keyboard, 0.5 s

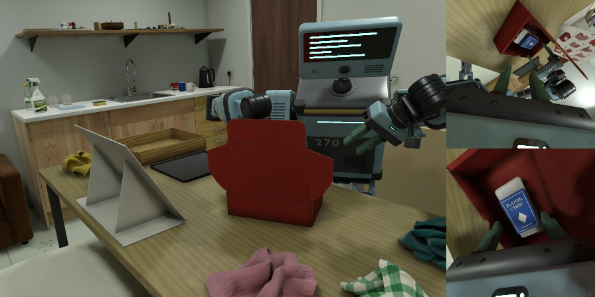R 113 367 987, 13 99 -10, -64 1 -77, 76. L 325 254 870, -60 64 48, -78 -61 -15, 35. Base. Camera 475, -2 27 96, 100 6 0

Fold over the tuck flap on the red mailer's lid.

R> a38 r20 w28 k2 e37 l5 x37 L> a50 r40 s11 i34 q17 j4
